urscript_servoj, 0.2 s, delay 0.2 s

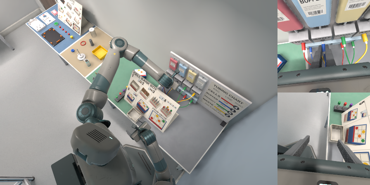R joints 21 3 -65 133 -142 97 -15, 251 183 963, -11 62 -77, 97 23 5, 104. L joints 96 45 -113 115 -126 71 95, 662 274 1023, 48 13 -87, 26 -96 0, 12. Torso joints 824. Camera 190 -171 2148, 17 42 -89, 85 -52 -8
servoj([0.3634, 0.0516, -1.1293, 2.3237, -2.4699, 1.6990, -0.2598]) # right
rq_move(47) # right
servoj([1.6788, 0.7939, -1.9756, 2.0074, -2.1966, 1.2430, 1.6586]) # left
rq_move(231) # left
set_torso([0.824])

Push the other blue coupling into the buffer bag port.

servoj([1.6786, 0.7946, -1.9756, 2.0086, -2.1970, 1.2436, 1.6595]) # left
rq_move(255) # left
